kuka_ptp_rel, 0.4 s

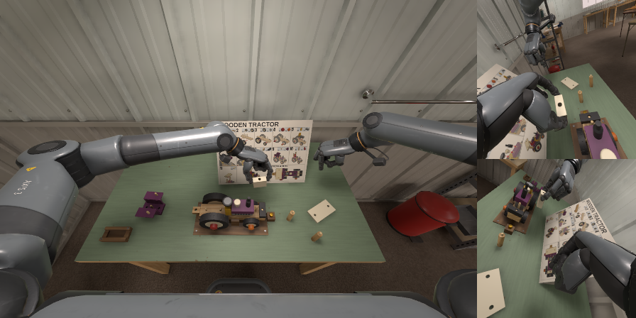R joints 61 90 -78 103 129 -46 -64, 523 -322 1013, 0 0 -100, 34 94 0, 0, tips 24 44 81, 23 47 124, 6 44 75, -13 40 67. L joints 64 45 -72 106 101 -44 -11, 462 -73 1023, -31 -17 -93, -23 97 -10, 26, tips 17 -18 123, 26 -75 125, 6 -45 63, -14 -43 57. Torso joints 777. Base. Head 0 50. Camera 127 0 1527, 64 0 -77, 0 -100 0

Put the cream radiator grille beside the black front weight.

R: PTP_REL {A1 0.03, A2 0.04, A3 -0.02, A4 0.12, A5 -0.08, A6 0.05, A7 0.11}
L: PTP_REL {A1 0.96, A2 -7.16, A3 3.06, A4 -9.56, A5 8.96, A6 -14.60, A7 -17.59}
L: GRIP(10.8)
